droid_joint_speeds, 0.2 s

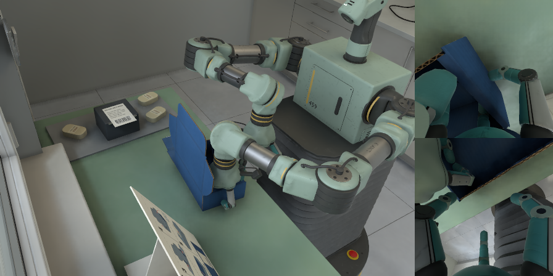R joints 99 13 -87 116 -121 106 48, 395 32 80, 12 9 -99, -92 -37 -14, 107, tips 0 -62 147, 53 31 147, -53 31 147. L joints 90 18 -90 92 -126 110 122, 510 47 8, 0 0 -100, 9 100 0, 10, tips 0 16 132, 10 -6 130, -9 -7 130. Torso joints 180. Base. Camera 955 639 839, -43 -65 -63, -85 52 4

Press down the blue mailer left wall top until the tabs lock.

[-0.08, 0.00, -0.06, 0.02, -0.08, -0.05, 0.05, 0.24, 0.000, 0.000, 0.000, 0.000, 0.000, 0.000, 0.000, 0.000, 0.000, 0.00, 0.00, 0.00, 0.00, 0.00, 0.00, 0.00, 1.00, 0.000, 0.000, 0.000, 0.000, 0.000, 0.000, 0.000, 0.000, 0.000, 0.000, 0.000, 0.000, 0.00]
